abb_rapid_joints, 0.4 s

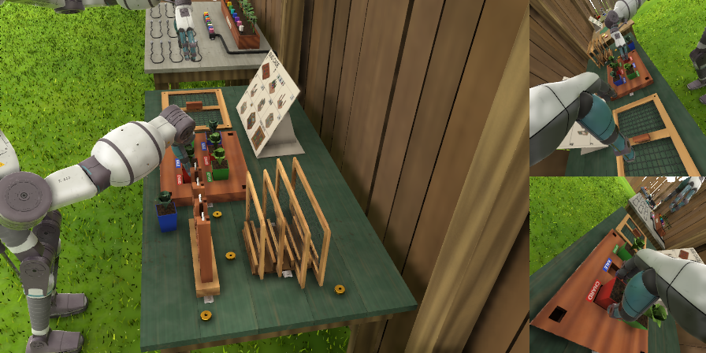R joints 36 37 -42 100 69 -64 -59, 608 -106 90, 23 0 -97, 0 100 0, 49, tips 21 23 153, 34 92 155, 9 92 154. L joints 51 60 -35 82 102 -85 -69, 641 455 276, 0 0 -100, -17 99 0, 119, tips 22 14 152, 30 -130 154, 6 -130 154. Torso joints 564. Base. Camera 570 -1377 939, 18 79 -58, 98 -20 3
T_ROB_R: MoveAbsJ [36.3,37.3,-42.0,100.1,68.7,-64.5,-58.9], vmax, fine, tool0;
T_ROB_R: g_MoveTo 49.1;
T_ROB_R: Set_thumb [21.2,22.6,153.1];
T_ROB_R: Set_index [33.8,91.8,154.7];
T_ROB_R: Set_middle [9.4,92.4,154.0];
T_ROB_L: MoveAbsJ [50.8,60.0,-35.2,82.5,101.6,-84.9,-69.4], vmax, fine, tool0;
T_ROB_L: g_MoveTo 119.0;
T_ROB_L: Set_thumb [21.6,13.6,151.9];
T_ROB_L: Set_index [29.9,-129.7,153.6];
T_ROB_L: Set_middle [5.8,-130.2,154.5];
Set_torso [564.4];
Set_base [0.0,0.0,0.0];

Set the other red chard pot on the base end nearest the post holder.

T_ROB_R: MoveAbsJ [35.6,36.8,-42.4,98.4,68.4,-63.2,-60.4], vmax, fine, tool0;
T_ROB_R: g_MoveTo 34.4;
T_ROB_R: Set_thumb [22.2,30.6,152.2];
T_ROB_R: Set_index [33.4,87.3,154.2];
T_ROB_R: Set_middle [9.2,87.8,153.0];
T_ROB_L: MoveAbsJ [50.9,60.0,-35.2,82.3,101.5,-84.9,-69.5], vmax, fine, tool0;
Set_base [0.2,-0.1,0.0];
